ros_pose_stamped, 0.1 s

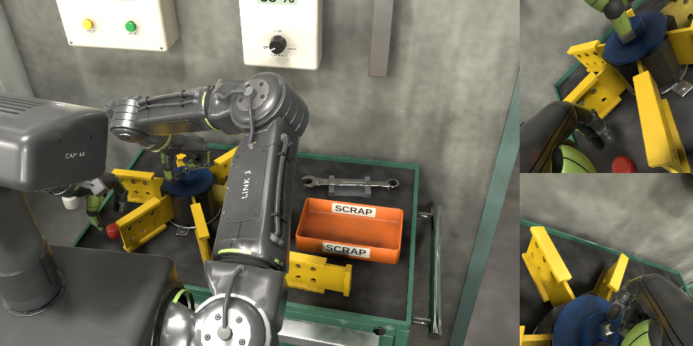R 525 3 1064, 1 1 -100, 84 -54 0, 14, tips 17 26 106, 17 68 108, 6 44 74, -10 40 66, -21 39 59. L 433 148 1016, 1 0 -100, -97 24 -1, 42, tips 15 -18 124, 24 -76 125, 6 -75 125, -10 -40 66, -22 -39 59. Base. Camera -324 -349 1762, 77 18 -62, 18 -98 -6
right_pose: {position: {x: 0.5247, y: 0.0033, z: 1.0645}, orientation: {x: -0.879, y: -0.478, z: -0.006, w: 0.001}}
right_gripper: {position: 0.0144}
right_thumb: {thumb_x: 0.0170, thumb_y: 0.0264, thumb_z: 0.1064}
right_index: {index_x: 0.0175, index_y: 0.0678, index_z: 0.1078}
right_middle: {middle_x: 0.0064, middle_y: 0.0438, middle_z: 0.0741}
right_ring: {ring_x: -0.0098, ring_y: 0.0402, ring_z: 0.0656}
right_little: {little_x: -0.0209, little_y: 0.0395, little_z: 0.0592}
left_pose: {position: {x: 0.4333, y: 0.1484, z: 1.0159}, orientation: {x: -0.617, y: 0.787, z: -0.003, w: 0.003}}
left_gripper: {position: 0.0423}
left_thumb: {thumb_x: 0.0151, thumb_y: -0.0182, thumb_z: 0.1241}
left_index: {index_x: 0.0237, index_y: -0.0757, index_z: 0.1248}
left_middle: {middle_x: 0.0059, middle_y: -0.0754, middle_z: 0.1250}
left_ring: {ring_x: -0.0098, ring_y: -0.0399, ring_z: 0.0660}
left_little: {little_x: -0.0217, little_y: -0.0394, little_z: 0.0592}
base: {forward: 0.0000, left: 0.0000, turn_left: 0.000}

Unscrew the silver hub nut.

right_pose: {position: {x: 0.5250, y: 0.0035, z: 1.0651}, orientation: {x: -0.878, y: -0.478, z: -0.007, w: 0.002}}
right_gripper: {position: 0.0071}
right_thumb: {thumb_x: 0.0170, thumb_y: 0.0314, thumb_z: 0.1064}
right_index: {index_x: 0.0175, index_y: 0.0628, index_z: 0.1077}
right_middle: {middle_x: 0.0066, middle_y: 0.0437, middle_z: 0.0738}
right_ring: {ring_x: -0.0098, ring_y: 0.0402, ring_z: 0.0655}
right_little: {little_x: -0.0206, little_y: 0.0395, little_z: 0.0591}
left_pose: {position: {x: 0.4336, y: 0.1484, z: 1.0162}, orientation: {x: -0.617, y: 0.787, z: -0.002, w: 0.003}}
left_gripper: {position: 0.0422}
left_thumb: {thumb_x: 0.0152, thumb_y: -0.0185, thumb_z: 0.1240}
left_index: {index_x: 0.0237, index_y: -0.0755, index_z: 0.1247}
left_ring: {ring_x: -0.0099, ring_y: -0.0398, ring_z: 0.0660}
left_little: {little_x: -0.0217, little_y: -0.0396, little_z: 0.0591}
